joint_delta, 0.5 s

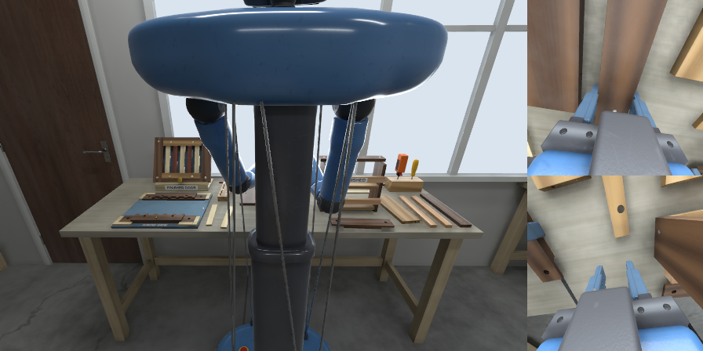R joints -10 4 108 0 -113 11, 445 -148 80, 0 0 -100, 0 -100 0, 40. L joints -22 22 72 0 -94 24, 532 30 13, 0 0 -100, 3 -100 0, 56. Torso joints 750. Base. Camera -650 44 648, 92 0 -38, 0 -100 0

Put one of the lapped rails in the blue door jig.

R500499501500500500500 L501497555500448499490 B500500500
